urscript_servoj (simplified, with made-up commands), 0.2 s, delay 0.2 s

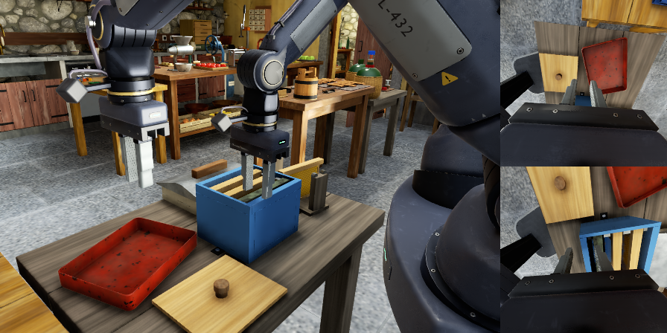R joints -20 43 8 104 -33 47 -14, 424 -34 164, 0 0 -100, 91 -41 0, 42. L joints -3 44 12 76 -30 68 -84, 558 147 234, 0 0 -100, 94 -33 0, 25. Torso joints 550. Base. Camera 213 568 452, 33 -87 -36, -93 -36 2
right: servoj([-0.3464, 0.7503, 0.1339, 1.8202, -0.5735, 0.8154, -0.2529])
right: rq_move(159)
left: servoj([-0.0550, 0.7652, 0.2139, 1.3322, -0.5306, 1.1861, -1.4615])
left: rq_move(198)
set_torso([0.550])
set_base([0.000, 0.000, 0.0000])

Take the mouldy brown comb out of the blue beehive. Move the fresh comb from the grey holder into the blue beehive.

right: servoj([-0.1483, 0.5935, 0.0927, 1.9646, -0.5992, 0.7574, -0.4274])
left: servoj([-0.2187, 0.7871, 0.2191, 1.4630, -0.5385, 1.1050, -1.2328])
set_base([0.000, 0.000, 0.0002])
